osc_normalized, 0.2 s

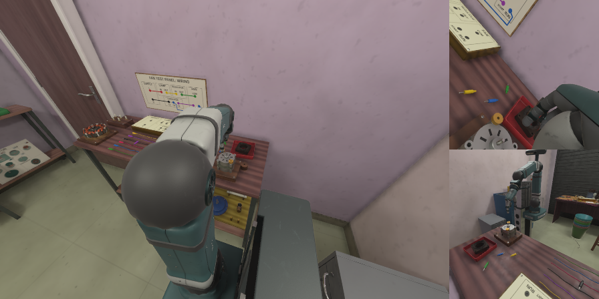R 146 -451 221, 0 0 -100, 15 -99 0, 44, tips 15 6 125, 15 87 126, 6 43 74. Base. Head -72 39. Camera -34 91 650, 24 -74 -63, -95 -31 0

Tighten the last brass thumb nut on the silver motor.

done
